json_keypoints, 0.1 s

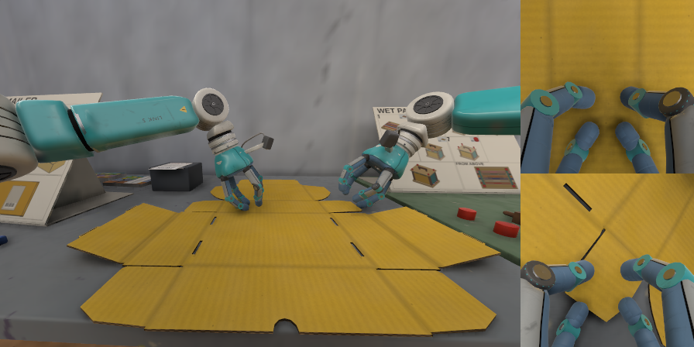R 541 -206 39, 2 64 -77, 100 -2 0, 32, tips 0 -23 123, 23 0 123, 0 22 123, -33 0 126. L 546 20 19, 0 -40 -91, -72 -63 28, 29, tips 0 23 123, 22 0 123, 0 -19 122, -19 0 122. Base. Head 0 12. Camera 170 0 163, 98 0 -21, 0 -100 0
{"right": {"points": [538.7, -282.5, 131.5, 514.8, -205.1, 39.2, 566.9, -206.4, 39.3], "thumb": [0.0, -23.0, 123.2], "index": [23.2, 0.0, 123.5], "middle": [0.0, 22.4, 123.0], "ring": [-32.6, 0.0, 125.8]}, "left": {"points": [545.5, 68.6, 128.9, 528.3, 4.7, 25.9, 563.5, 35.5, 12.4], "thumb": [0.0, 23.1, 123.4], "index": [22.1, 0.0, 123.2], "middle": [0.0, -19.0, 122.1], "ring": [-18.8, 0.0, 121.9]}, "base": [0.0, 0.0, 0.000], "head": [-0.001, 0.208]}

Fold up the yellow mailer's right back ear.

{"right": {"points": [538.9, -272.0, 147.7, 514.4, -194.3, 55.8, 566.4, -195.3, 55.9], "thumb": [0.0, -23.2, 123.3], "index": [23.2, 0.0, 123.3], "middle": [0.0, 22.3, 123.1], "ring": [-21.6, 0.0, 122.8]}, "left": {"points": [545.8, 67.8, 117.3, 521.9, -1.4, 16.9, 568.3, 39.4, -1.6], "thumb": [0.0, 23.3, 123.7], "index": [22.4, 0.0, 123.3], "middle": [0.0, -35.0, 127.1], "ring": [-35.8, 0.0, 126.9]}}
